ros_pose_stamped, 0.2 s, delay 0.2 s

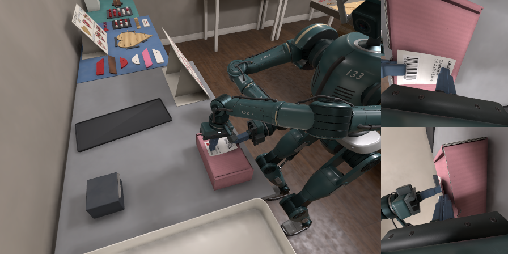R 462 -13 90, 97 0 -25, -25 -1 -97, 0. L 552 -13 88, 14 -1 -99, 99 2 14, 0. Base. Camera 742 499 756, -15 -69 -71, -96 26 -5
right_pose: {position: {x: 0.4619, y: -0.0135, z: 0.0896}, orientation: {x: -0.562, y: 0.557, z: -0.435, w: 0.429}}
right_gripper: {position: 0.0000}
left_pose: {position: {x: 0.5517, y: -0.0128, z: 0.0883}, orientation: {x: 0.698, y: 0.713, z: 0.046, w: 0.055}}
left_gripper: {position: 0.0000}
base: {forward: 0.0000, left: 0.0000, turn_left: 0.000}

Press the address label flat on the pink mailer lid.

right_pose: {position: {x: 0.4447, y: -0.0147, z: 0.0991}, orientation: {x: -0.564, y: 0.559, z: -0.433, w: 0.427}}
right_gripper: {position: 0.0180}
left_pose: {position: {x: 0.5514, y: -0.0124, z: 0.0846}, orientation: {x: 0.698, y: 0.712, z: 0.045, w: 0.053}}
left_gripper: {position: 0.0002}
base: {forward: 0.0002, left: 0.0001, turn_left: 0.000}
